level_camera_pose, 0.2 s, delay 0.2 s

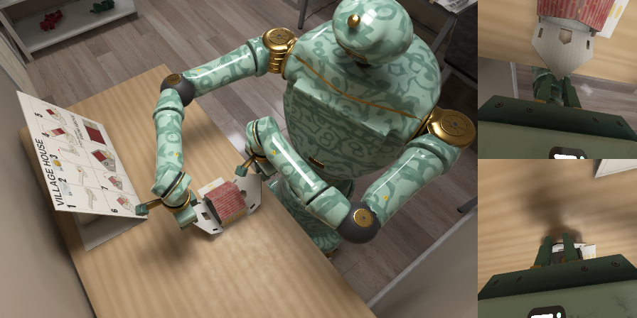R -154 839 315, -1 100 -2, -54 1 84, 21. L 67 841 461, 4 100 2, -54 0 84, 21. Base. Camera 931, 0 85 52, 100 0 0
R461710329499600498446501584021 L517710365504600502446500584021 B500500500

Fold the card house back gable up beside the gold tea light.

R470705334503600501446501584020 L508705359498600498446500584020
